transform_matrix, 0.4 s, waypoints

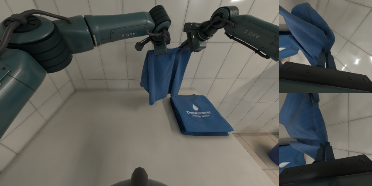R 692 -222 1222, 70 32 -64, 61 18 77, 7. L 655 -98 1221, 78 -20 -59, 62 17 76, 6. Base. Head 0 36. Camera 117 0 1348, 81 0 -59, 0 -100 0
right matrix: -0.360 0.613 0.703 0.692 0.930 0.183 0.317 -0.222 0.065 0.769 -0.636 1.222; gripper: 0.007
left matrix: 0.051 0.621 0.782 0.655 0.965 0.172 -0.200 -0.098 -0.259 0.765 -0.590 1.221; gripper: 0.006
base: 0.000 0.000 0.000
head: 0.001 0.629

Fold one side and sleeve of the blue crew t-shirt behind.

right matrix: -0.352 0.612 0.708 0.691 0.934 0.178 0.311 -0.222 0.064 0.770 -0.635 1.254
left matrix: 0.051 0.618 0.784 0.654 0.964 0.174 -0.199 -0.098 -0.260 0.766 -0.587 1.254; gripper: 0.005
base: -0.001 0.000 0.000
head: 0.003 0.629
